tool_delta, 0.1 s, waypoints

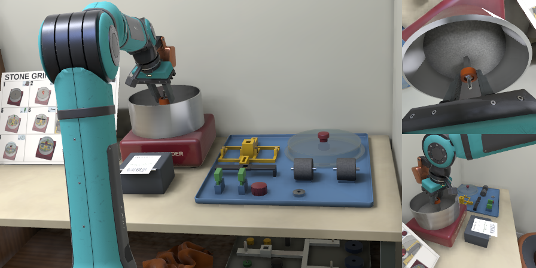R -154 428 1534, 18 90 39, -91 0 42, 35. Camera 1369, -4 34 94, 99 11 0

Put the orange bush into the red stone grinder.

R513501527501500501465
